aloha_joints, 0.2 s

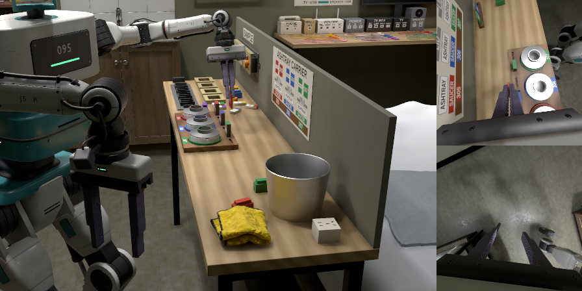R joints 104 47 -108 74 101 -85 -70, 549 -347 128, 0 0 -100, -100 -9 0, 70. L joints 118 107 -106 90 -79 91 -68, 330 578 135, 24 -26 -94, -80 -59 -4, 5. Torso joints 315. Base. Camera 1042 -943 606, -42 83 -36, 90 45 0
[2.056, 1.862, -1.845, 1.577, -1.387, 1.591, -1.187, 0.04, 1.810, 0.825, -1.880, 1.295, 1.763, -1.489, -1.221, 0.55, 0.315, 0.000, 0.000, 0.000]

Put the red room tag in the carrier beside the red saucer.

[2.067, 1.910, -1.808, 1.477, -1.414, 1.695, -1.321, 0.04, 1.810, 0.825, -1.881, 1.296, 1.762, -1.489, -1.220, 0.55, 0.315, 0.000, 0.000, 0.000]
